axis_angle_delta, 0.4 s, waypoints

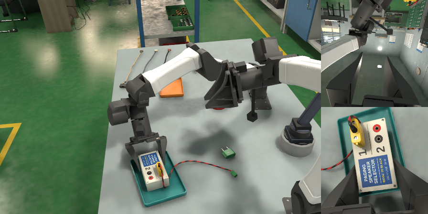R 460 105 26, -21 56 -80, 94 33 -1, 75. L 288 39 211, 98 4 -20, -1 99 14, 48. Camera 351 730 701, 9 -80 -59, -100 -6 -6

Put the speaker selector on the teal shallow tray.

right position: -0.2 -0.1 5.7; rotation: 0.49 -0.85 0.20 1.5; gripper: 7.4
left position: 0.0 0.0 0.0; rotation: -0.89 0.38 0.23 0.1
